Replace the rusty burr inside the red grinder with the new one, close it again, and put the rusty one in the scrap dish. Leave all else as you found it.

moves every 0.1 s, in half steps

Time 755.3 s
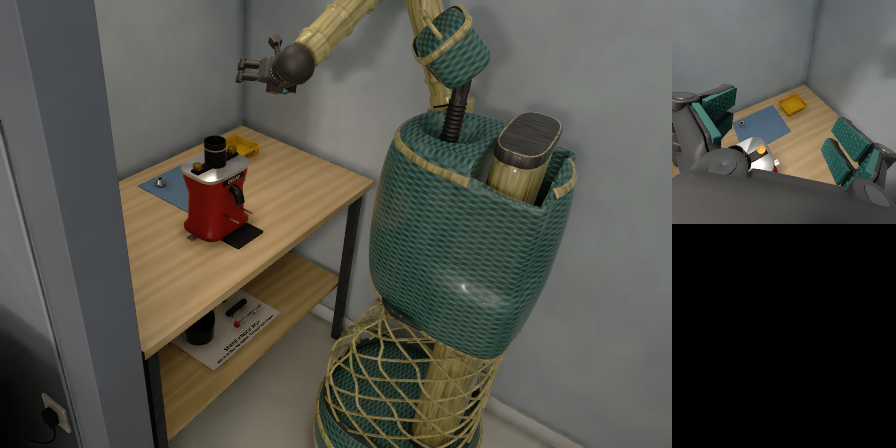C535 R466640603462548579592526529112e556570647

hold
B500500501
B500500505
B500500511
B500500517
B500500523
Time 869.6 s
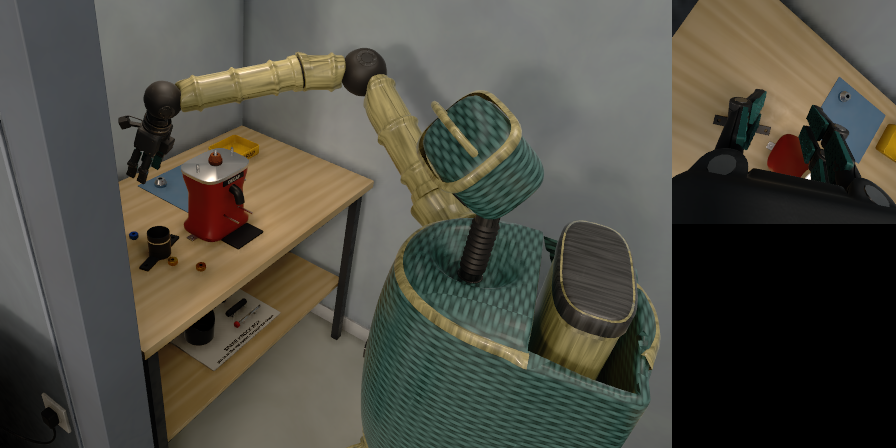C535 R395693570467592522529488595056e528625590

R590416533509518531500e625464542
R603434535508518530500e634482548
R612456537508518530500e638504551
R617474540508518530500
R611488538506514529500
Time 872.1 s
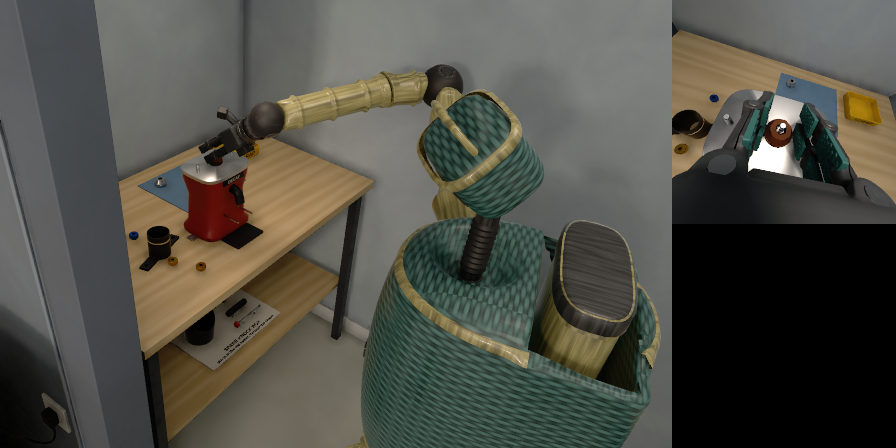C535 R435688592436564543556500583037e583637612

hold
hold
R501484498
R501466498
R501442498
R499424502
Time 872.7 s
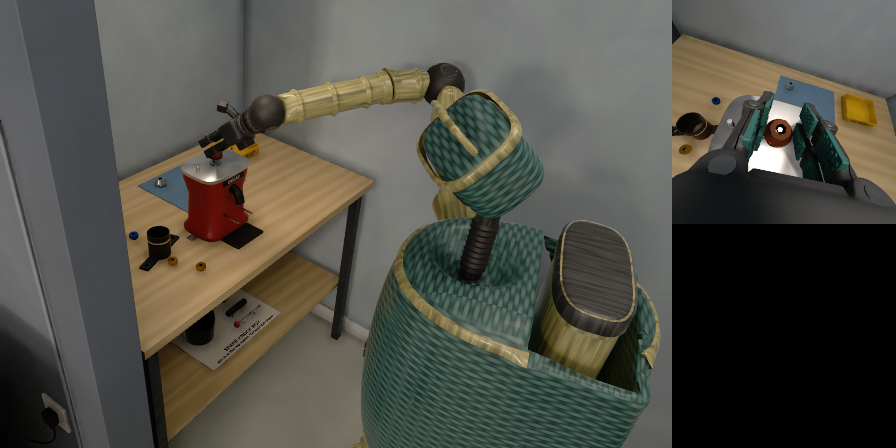C535 R436682592436564542556501583036e584635611

R495410524e510484493
R487412552502498501500
R478458588
R473504612500498500500
R473538622500498500500
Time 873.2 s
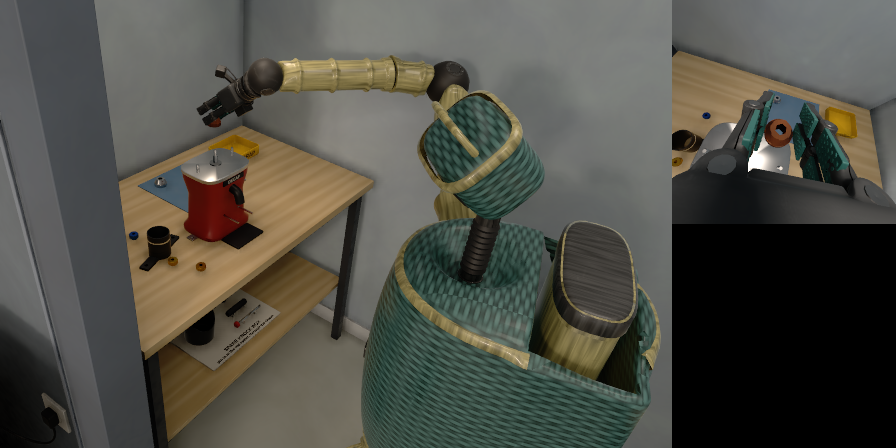C535 R432667606436564542555500584036e586635611

R473550622502496501500
R475560616
R476568608502498501500
R479580601502498501500
R482592593502498501500
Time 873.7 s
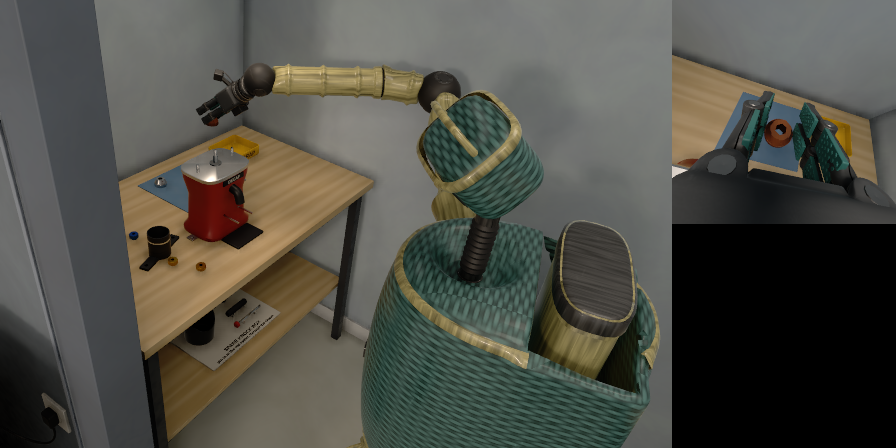C535 R425684640435564540552500585036e582643614

R483604581502498501500
R485612568500498500500
R489620549500496500500
R493626534
R498624520502498501500
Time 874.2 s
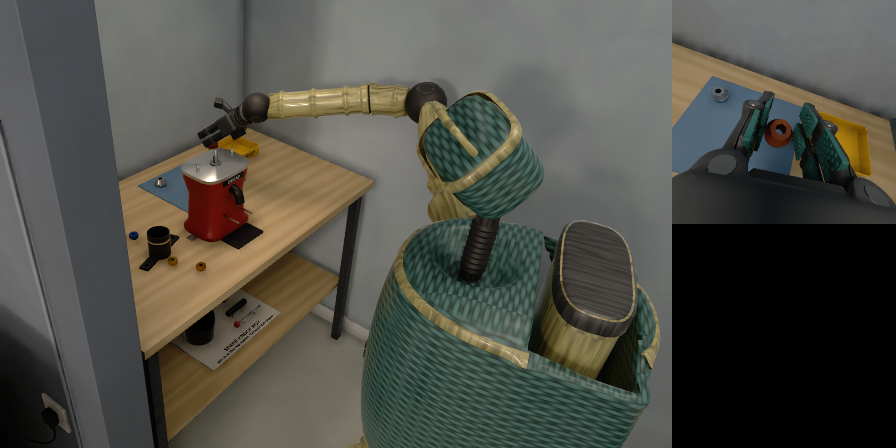C535 R421714657434564538550500587036e575652616

R499614509
R500592500500498500500e483538507
R501570496
R502544497
R502526497
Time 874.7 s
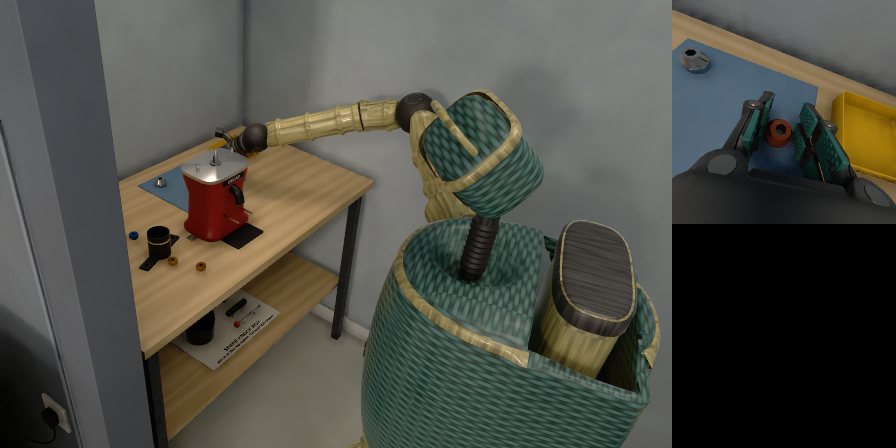C535 R421737659433564538549500587036e571660617

R500510497
R500502497
hold
hold
hold
R500498497500500500511
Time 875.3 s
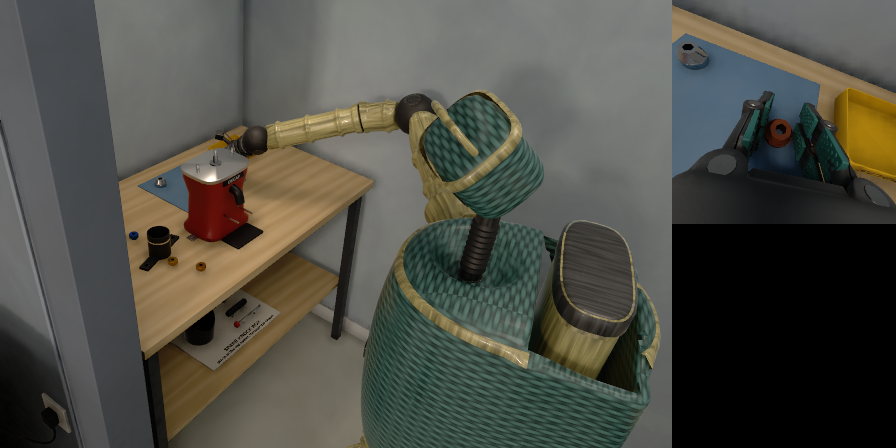C535 R421738659433564538549500587036e571661617

hold
hold
R500496500
R500492500
R500472500
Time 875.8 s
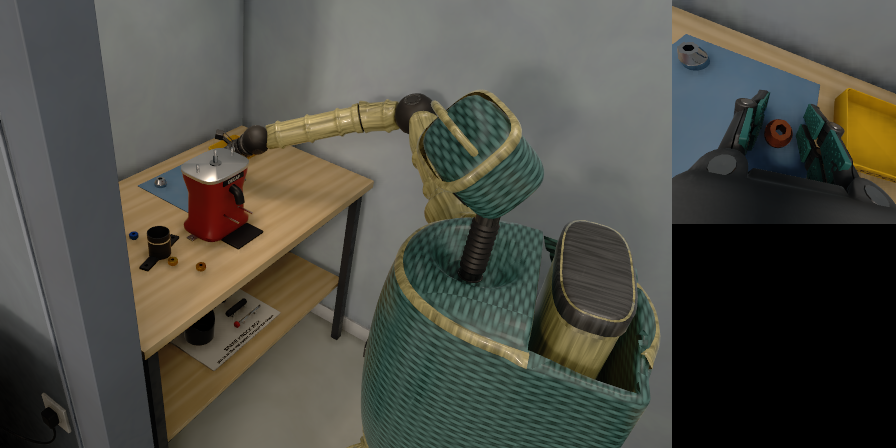C535 R421738659433564538549500587048e571661617

R496448495500498500500
R480438483500484497500
R464442469500470497500
R448458460500462497500
R440482454499460494500
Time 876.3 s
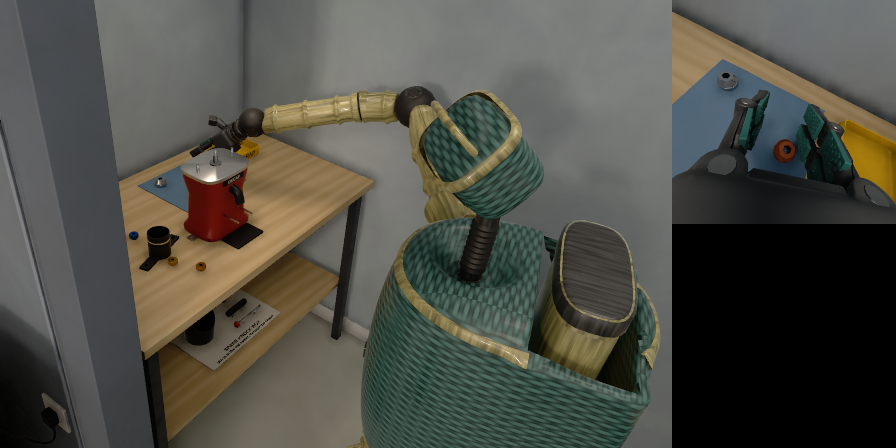C535 R415725655429565527536500593048e569655616

R432498448499458494508
R430506444498456496500
R430508444500454497500
R439510451500460497500
R452510460500468497500
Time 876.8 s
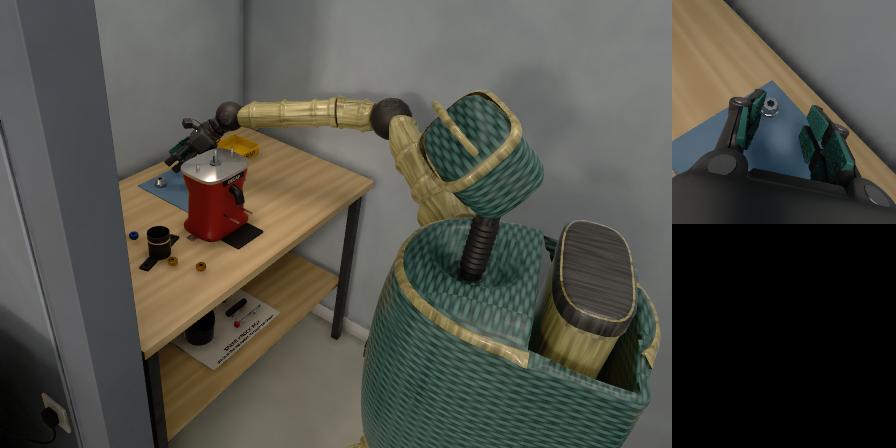C535 R397726641427569498497500600056e553666615

R473504476500480500500
hold
hold
R484512495
R464528491501500498500
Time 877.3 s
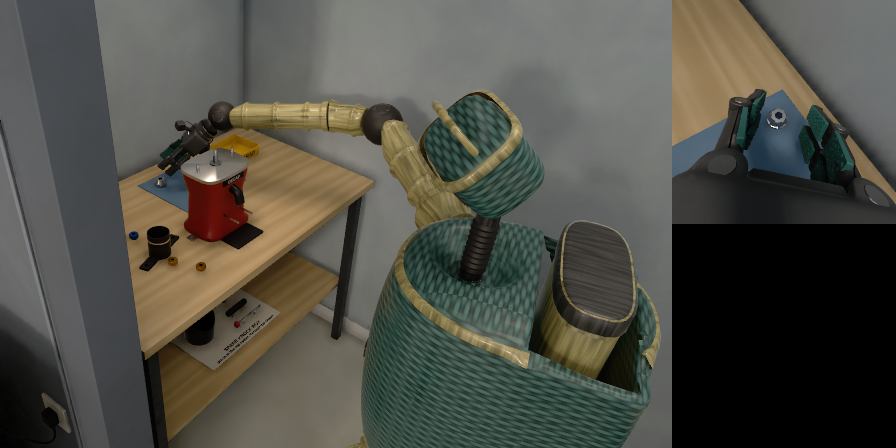C535 R391727637428569489485501599056e547669613

R457540488
R464538489
R480530493
R492526497
R497516500
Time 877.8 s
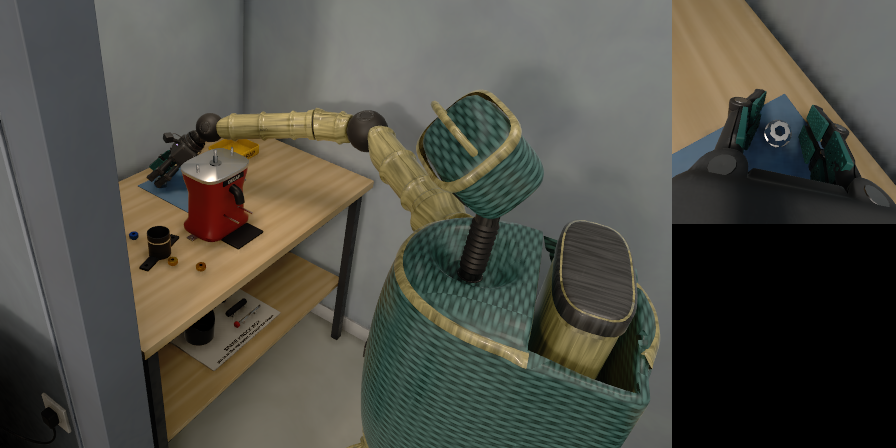C535 R384737635429570489485500599056e539674611

R498510499502500501471
hold
R501500498500500500500
hold
hold
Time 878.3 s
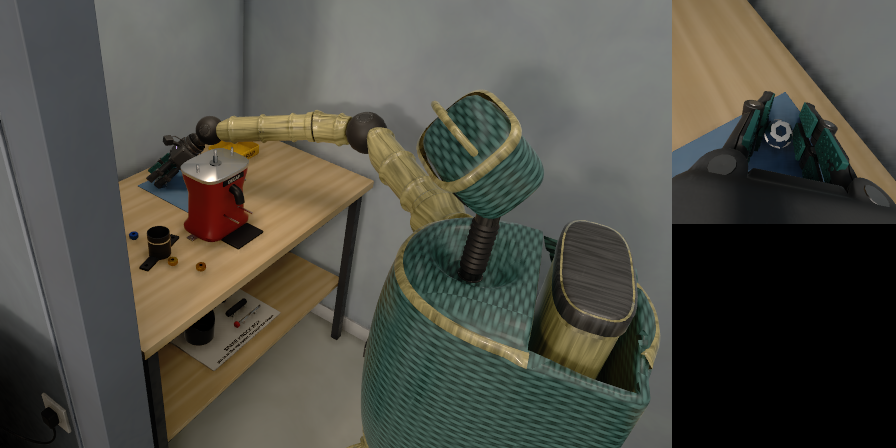C535 R383739635429569489485500599036e538675611

hold
R505470494
R510438490
R525412479
R540402465
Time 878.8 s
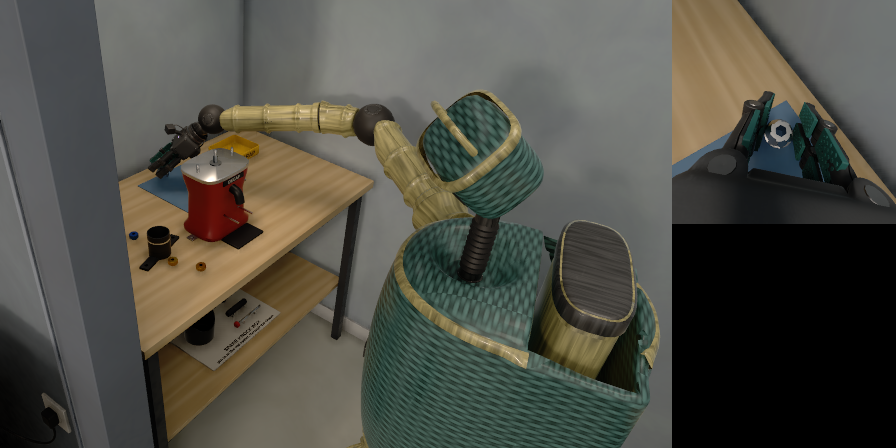C535 R387726632429569490485500599036e543669612

R553398454
R559400449500502500500
R563404444498508499500
R564408443498518499500
R560420447498528499500
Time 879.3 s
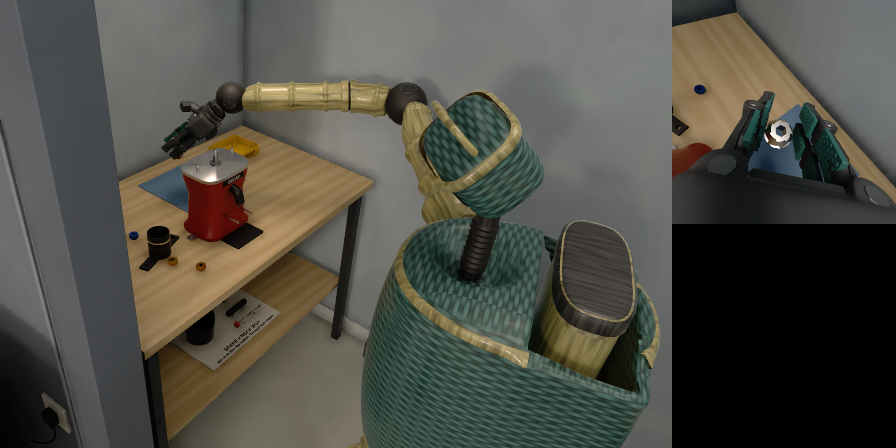C535 R401703620428569495493500600036e562652614

R553430454501536498500
R551434458501542498500
R553432454498546499500
R558430451498548499500
R566426447501552498500
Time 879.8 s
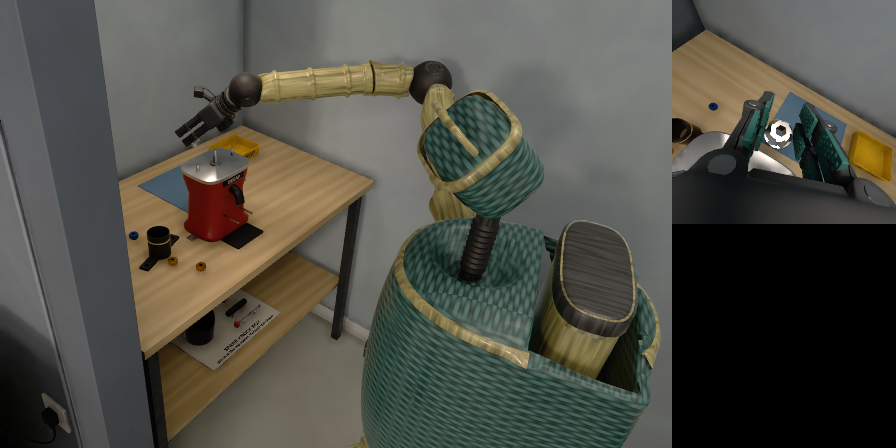C535 R418683606432569525535501594036e575635610

R572426441501556498500e517438473
R572438438501554498500e509444474
R568462441500550497500
R549498459500540497500
R526528477501528498500
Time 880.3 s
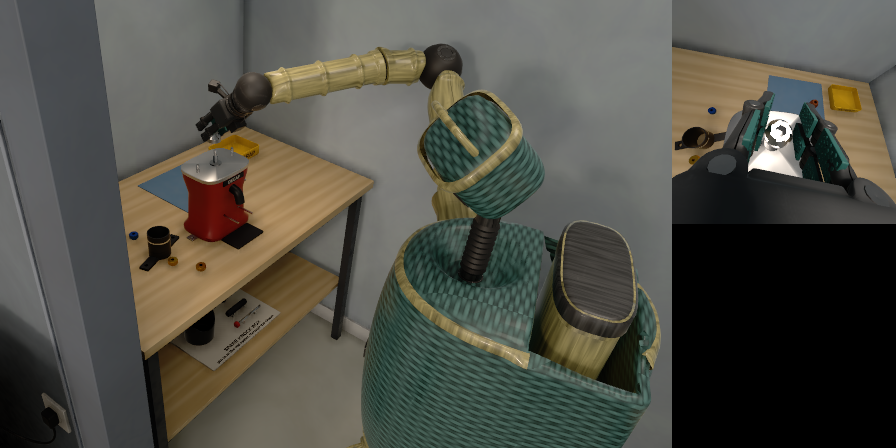C535 R435674593449569551570500571036e577621604

R510530493500516500500
R501514498
hold
R500498497
hold
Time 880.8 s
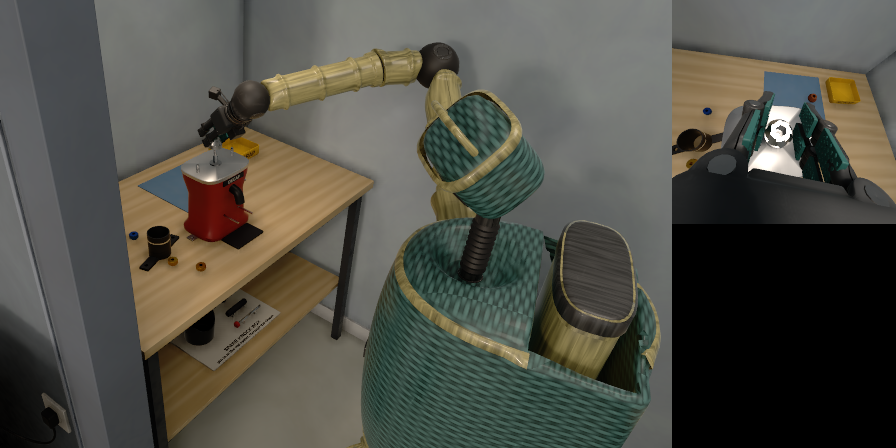C535 R435677593451569553574500568036e575621603

hold
hold
R498500499
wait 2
R501498498
hold
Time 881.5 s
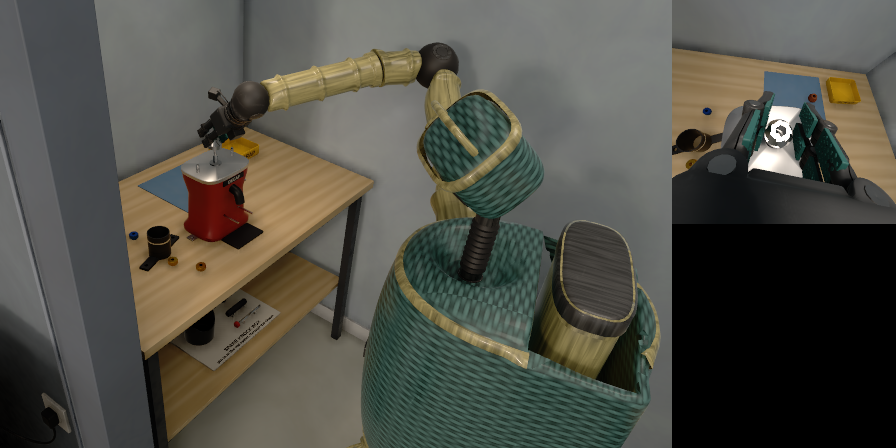C535 R435677593451569553574500568036e575621603

hold
R501500498500498500500
R501504498
R501510498
R500514497
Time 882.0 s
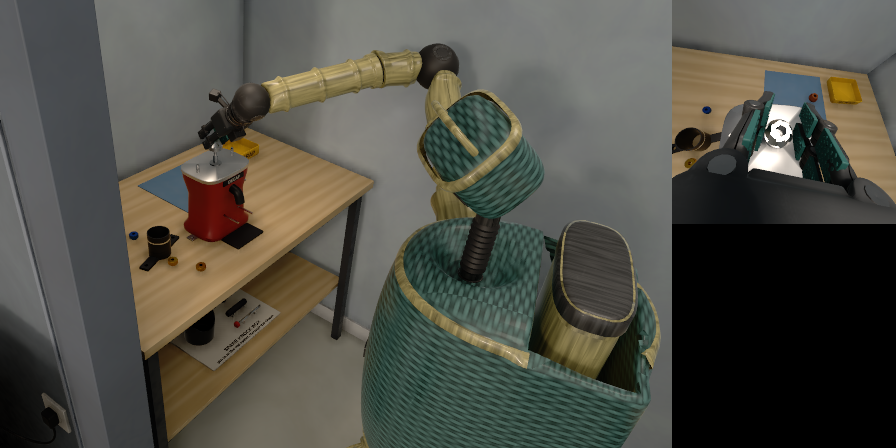C535 R435678593451569553573500568036e575621604

R500514497
R501512498
R501510498
R498506499
R498502499
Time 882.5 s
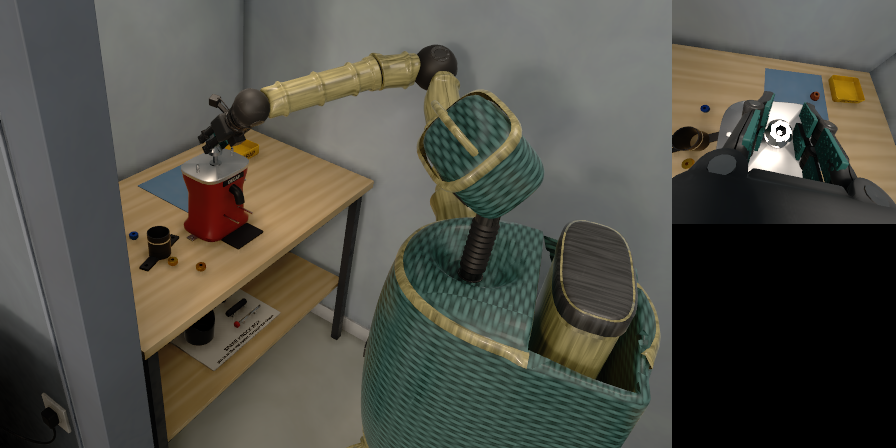C535 R435682593451569552573500568036e574622604

hold
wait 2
R501500498
R501504498
R501508498
R501514498
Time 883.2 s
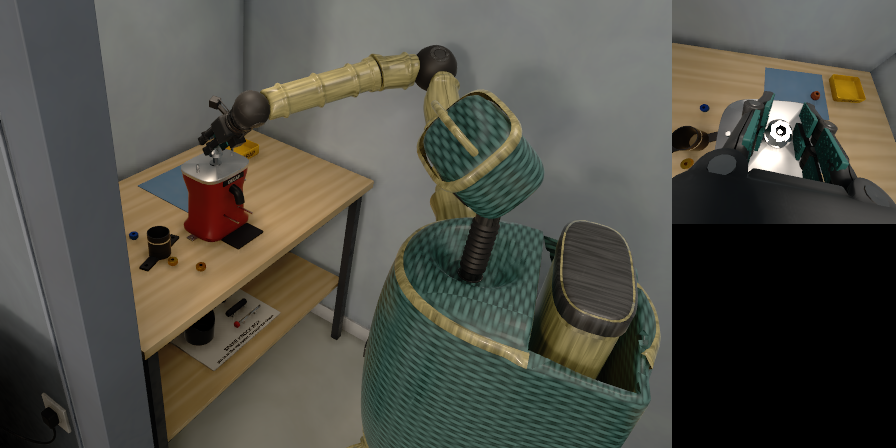C535 R435683593451569552573500568036e574623604

R501520498
R500524500
R501524498
R501516498
R501506498
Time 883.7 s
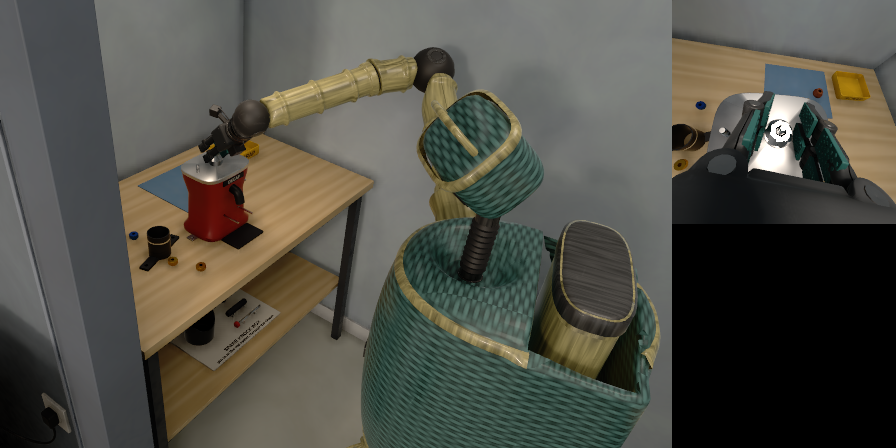C535 R435689593450569553573500568036e573624605

hold
hold
R501500498500500500512
hold
hold
hold
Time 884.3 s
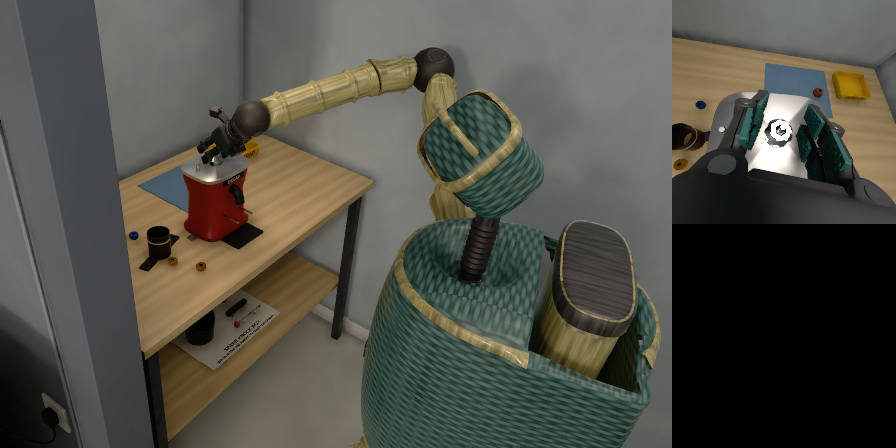C535 R435689593451569553573500568048e573625605

R498482499
R498454499
R490430493499498494500
R475418484498492486500
R445446470495486476500
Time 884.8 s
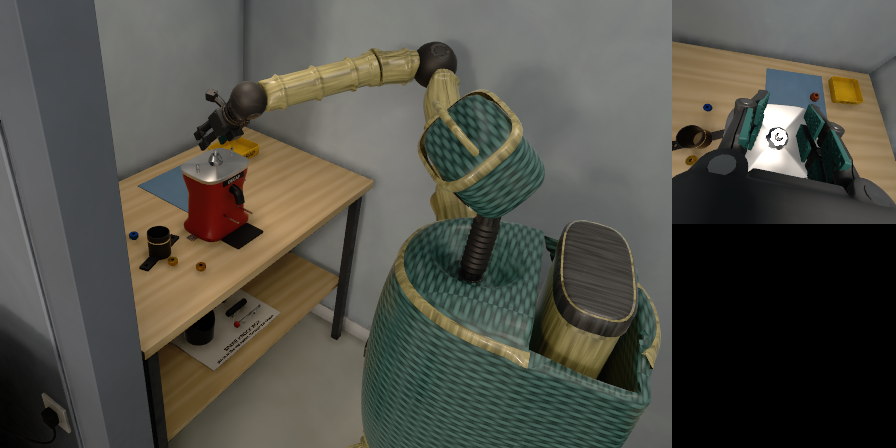C535 R433676592452572551571498570048e572619602

R417498454494480468500
R400542447491476464492
R397562448490474466500
R403568449488472469500e375526468
R409572451487470471500e380542472
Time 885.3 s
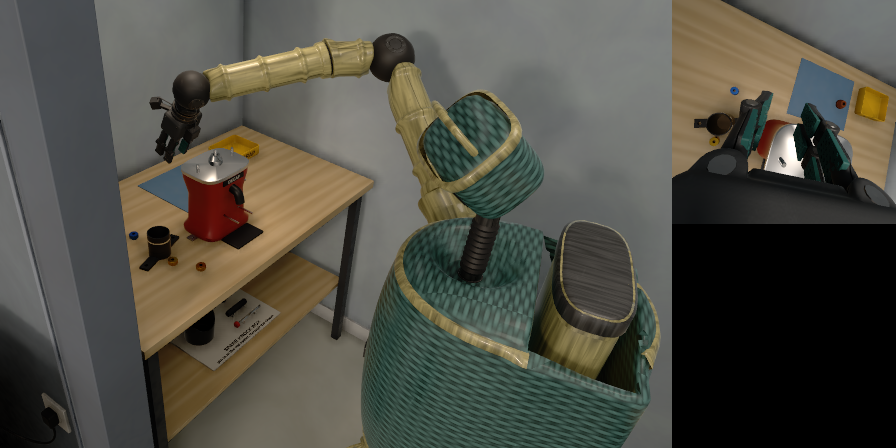C535 R411683580467587537554486583040e541616591

R412582454487470471500
R420590457486470472500
R433600463483470473500
R445610470482470474500
R459614478482470477500
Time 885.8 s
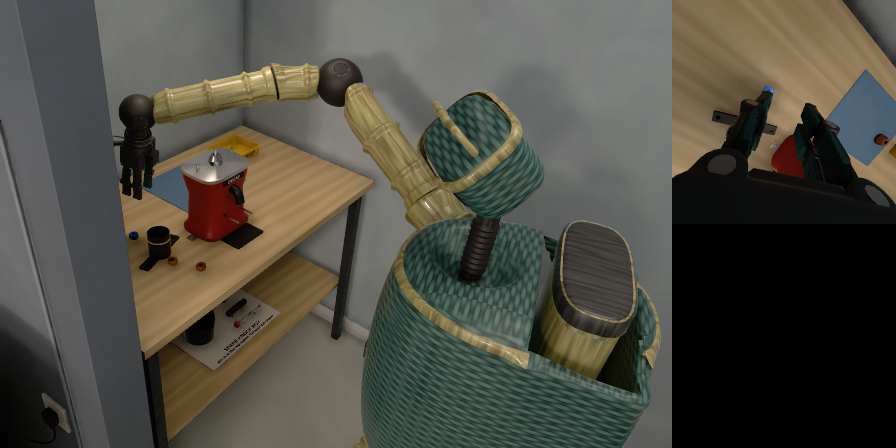C535 R388710568487598514522489597040e512632583

R473608486484472481500
R487592491485476484500
R495574494487482488500
R498548496493488493500
R500520500497494498500
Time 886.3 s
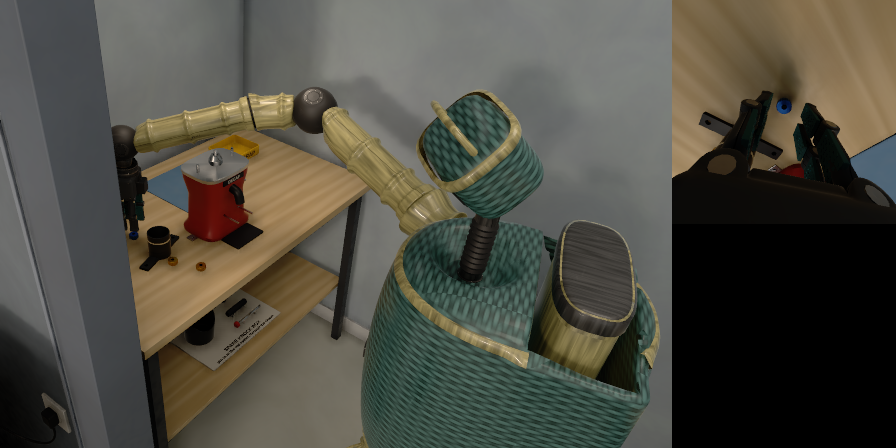C535 R384732566500600500501500600040e500649581

hold
hold
hold
R500520500
R503540500
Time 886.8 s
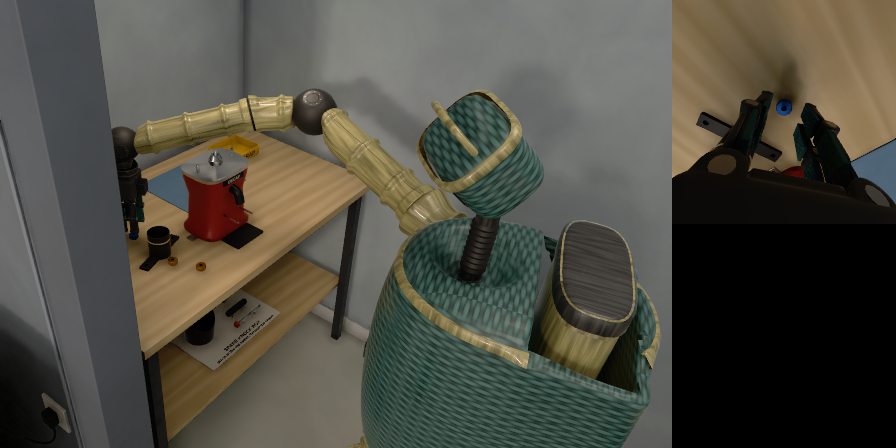C535 R384734566500600500501500600040e500650581

R502544501
R500532500
R501520498
R501512498500500500475
hold
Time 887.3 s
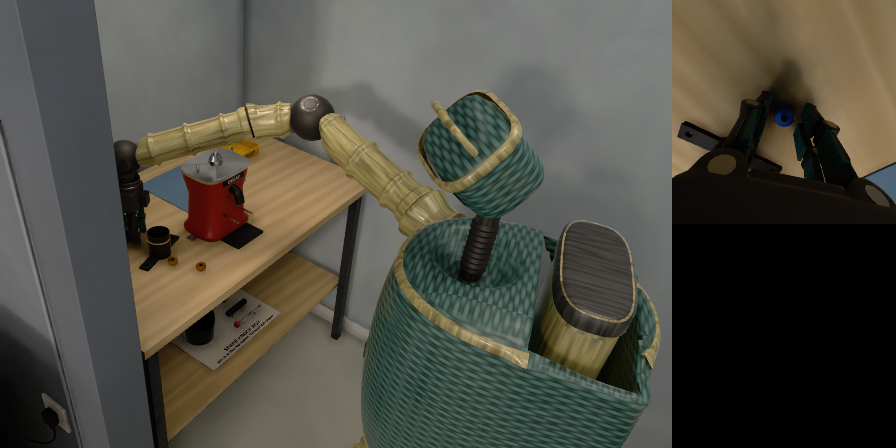C535 R384742566500600499501501600040e499654582

hold
hold
hold
hold
R498498499500500500493
R498498499500500500504
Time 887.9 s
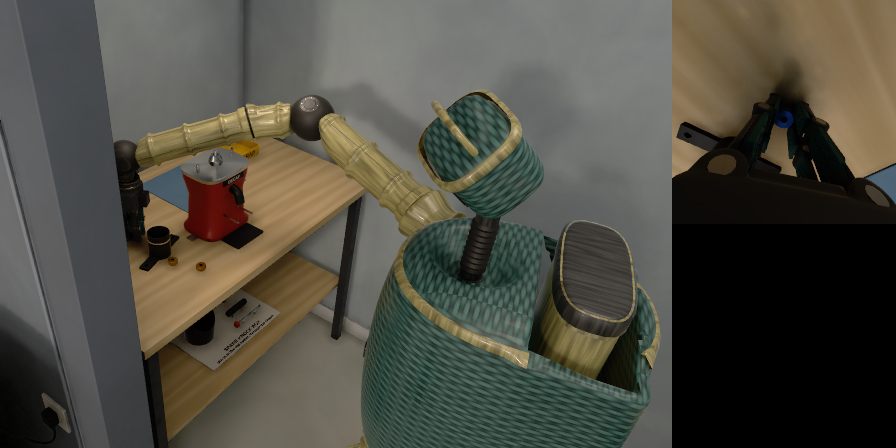C535 R384742566500600499501501600021e499654582

hold
hold
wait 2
R503470500500482500500
R504438501500462500500
R508406503502440501500
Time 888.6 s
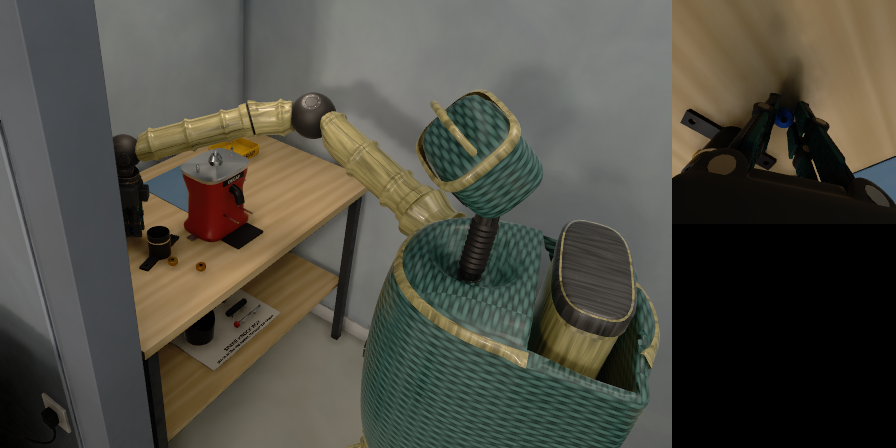C535 R384736566500600499487501599021e501652582

R514392505501422498500
R523382512501412498500
R534384517498408499500
R550386524498406499500
R559394528500406500500
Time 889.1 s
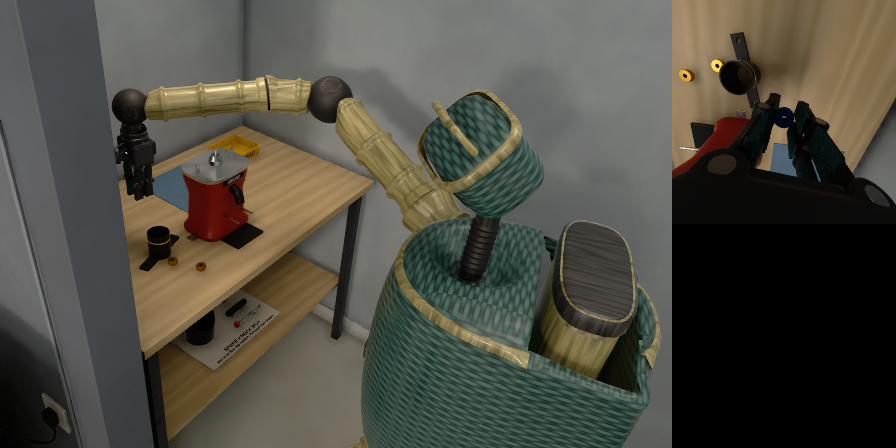C535 R391709569500600500425500566021e511642587

R570402533501406498500
R579408538500406497500
R587418541500406497500
R591428544500406497500
R596436548500406497500
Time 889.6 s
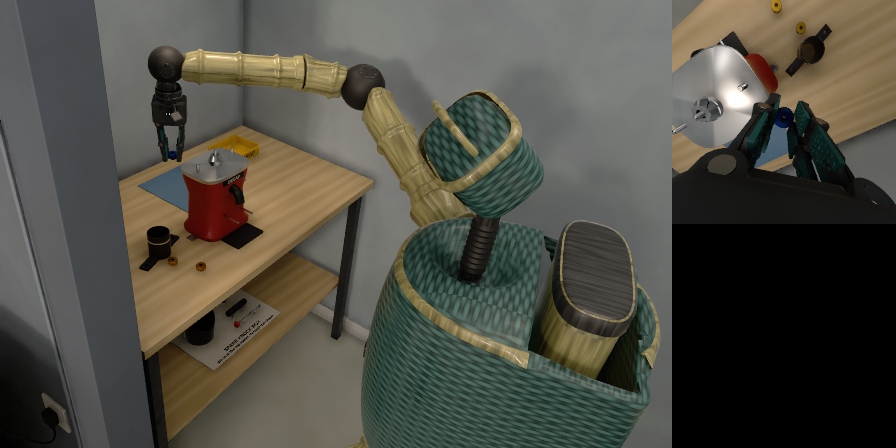C535 R411684579499600500401499485021e532637599

R599444547500406497500
R594466544500414497500
R582492540500426497500
R553522526500444497500
R526540512500462500500
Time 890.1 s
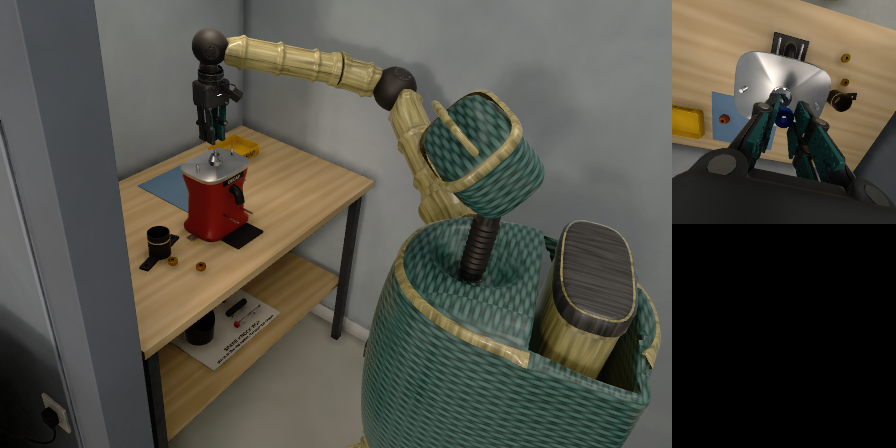C535 R436676591500600500443500418021e553641608

R506532502500480500500
hold
hold
R500498497501500498500
hold
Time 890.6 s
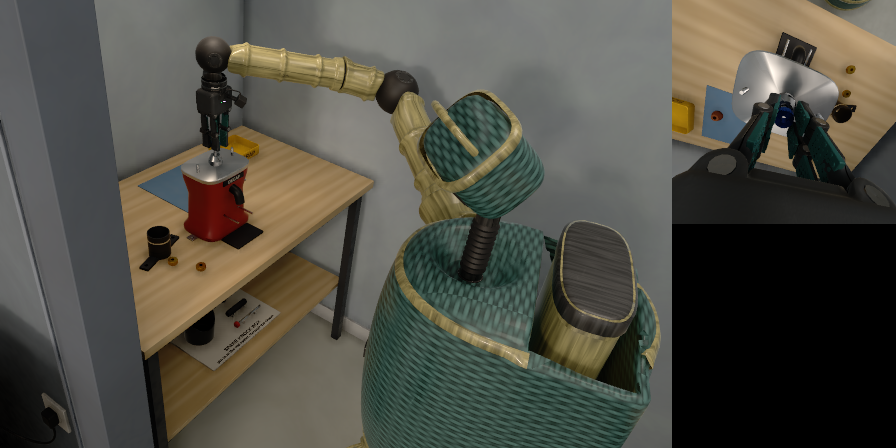C535 R437680591500600500451500413021e554643609

R500502497500496500500
R500504497500492500500
R500510500500478500500
R498516499500460500500
R500516497500446500500e498520506
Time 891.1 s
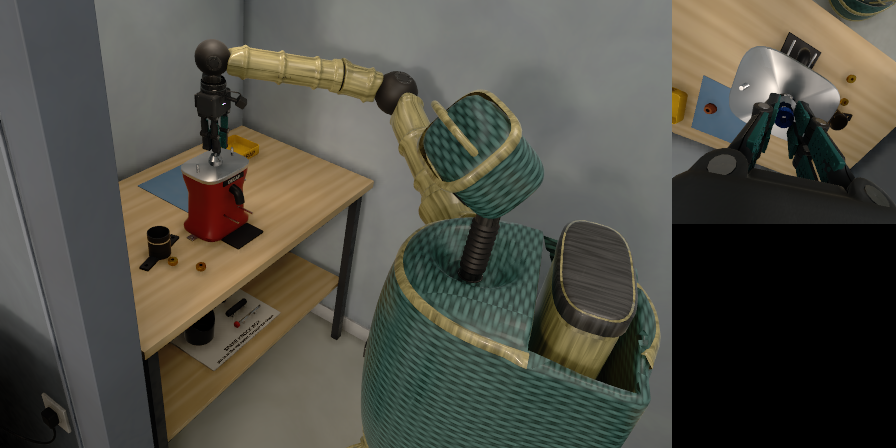C535 R437683591500600500466500406021e554644610

R501510498500436500500
R501504498500446500500
R500500497500474500500
hold
hold
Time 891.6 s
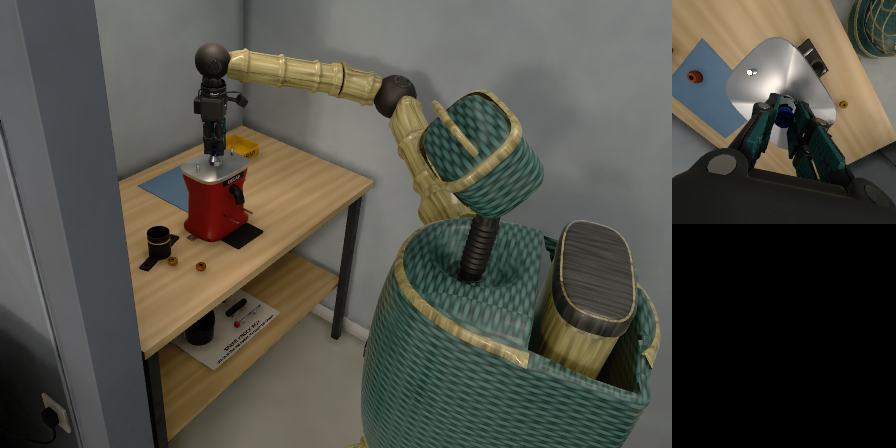C535 R437684591500600500500500400021e553647610

hold
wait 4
R501504498
R501508498
hold
hold
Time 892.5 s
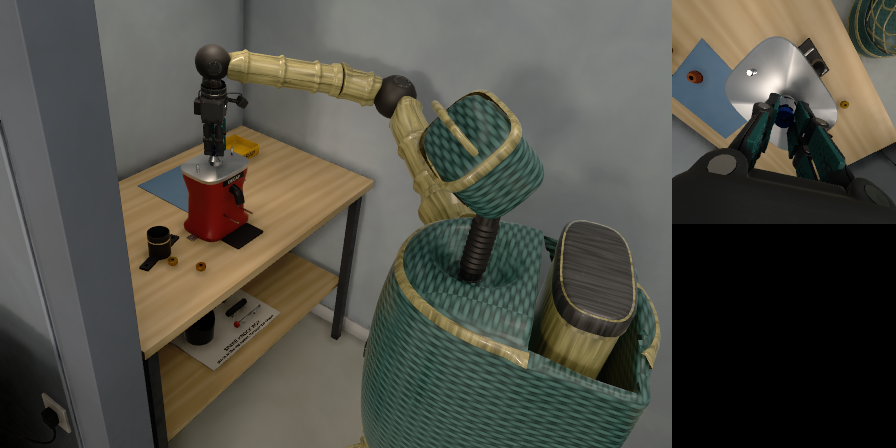C535 R436685591500600501500501400021e553647610

R500502497498542499500
R500500497500584500500
R501500498500600500500
R501500498500602500500
R501500498500604500500
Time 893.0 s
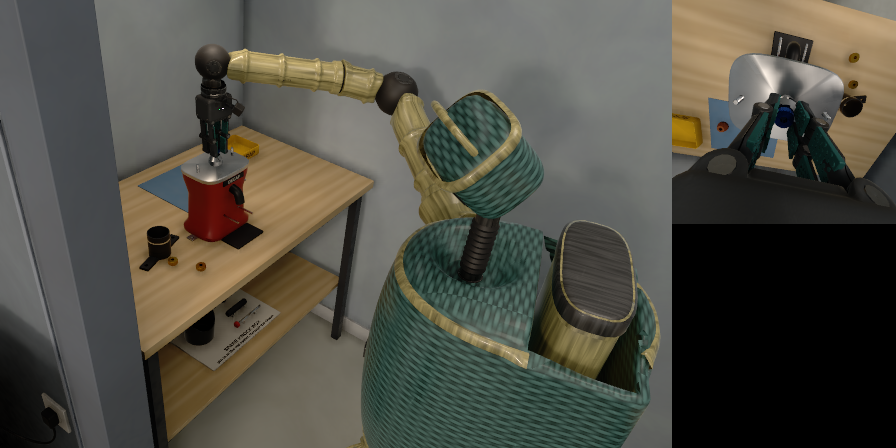C535 R436685591500600500430500428021e554644610

R501500498500604500500e504492498
R501500498500602500500
R501500498500602500500
R501500498500602500500
R502500497500602500500
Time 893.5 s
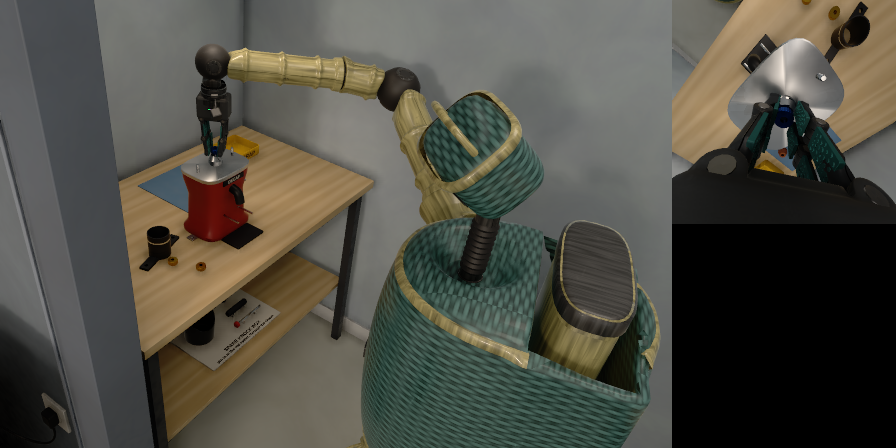C535 R437685592500600500401500515021e555641609

R502500497500602500500
R502500497500604500500e504490498
R502500497500604500500
R502500497500602500500
R502500497500604500500
